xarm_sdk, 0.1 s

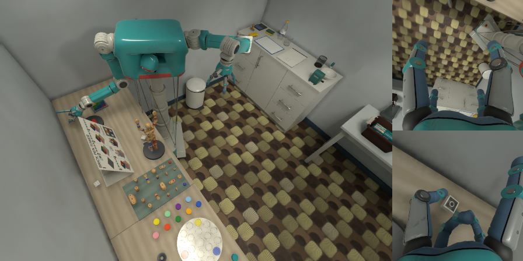R 142 -684 58, 16 -80 -58, -98 -20 0, 53, tips 0 -33 123, 98 0 106, 0 33 123, 17 0 79. L 431 351 598, 0 0 -100, -1 -100 0, 126, tips 0 73 123, 73 0 123, 0 -73 123, -73 0 123. Base. Camera 1167 39 1321, -52 15 -84, 17 98 7
right.set_servo_cartesian([142.5, -684.2, 58.0, -179.9, -54.5, -78.7])
right.set_gripper_position(355)
right.move_thumb(0.0, -32.9, 123.1)
right.move_index(98.3, 0.0, 106.3)
right.move_middle(0.0, 33.1, 123.2)
right.move_ring(17.2, 0.0, 79.0)
left.set_servo_cartesian([431.2, 351.5, 598.5, 179.8, 0.1, -0.9])
left.set_gripper_position(850)
left.move_thumb(0.0, 72.7, 123.1)
left.move_index(72.8, 0.0, 123.1)
left.move_middle(0.0, -72.8, 123.1)
left.move_ring(-72.8, 0.0, 123.1)
base.move(0.0, 0.0, 0.0)

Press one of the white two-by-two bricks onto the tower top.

right.set_servo_cartesian([142.2, -685.0, 38.9, -180.1, -54.5, -78.4])
right.set_gripper_position(357)
right.move_thumb(0.0, -32.7, 123.3)
right.move_index(98.6, 0.0, 106.0)
right.move_middle(0.0, 33.0, 123.8)
right.move_ring(17.2, 0.0, 78.6)
left.set_servo_cartesian([430.7, 351.1, 598.7, 179.8, 0.1, -0.9])
base.move(0.1, 0.0, 0.0)
